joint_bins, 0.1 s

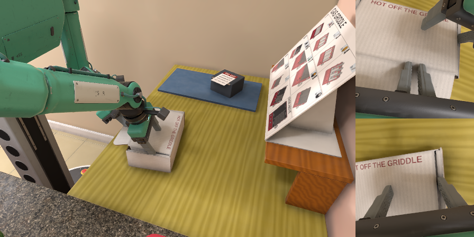R joints 91 32 -123 108 64 -41 85, 550 -81 99, 24 28 -93, 11 -96 -27, 79. L joints 2 -6 -49 114 -34 -92 46, 456 -39 101, 65 7 -76, 11 -99 1, 12. Torso joints 813. Base. Camera 771 -601 617, -21 76 -61, 96 27 0

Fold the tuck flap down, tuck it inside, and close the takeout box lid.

130 120 126 127 128 116 132 186 128 129 125 131 127 125 129 27 129 128 128 128
